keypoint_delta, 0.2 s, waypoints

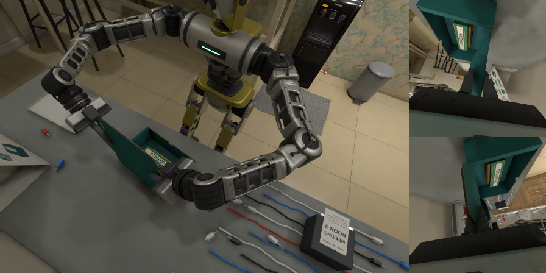R -236 551 341, 61 64 -46, 60 1 80, 2. L -88 552 241, -61 64 46, -60 0 -80, 20. Base. Camera 1579, 7 83 56, 100 -8 0

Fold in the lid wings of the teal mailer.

R500501500503498503498498496 L496499497502500501497500494 B500500500
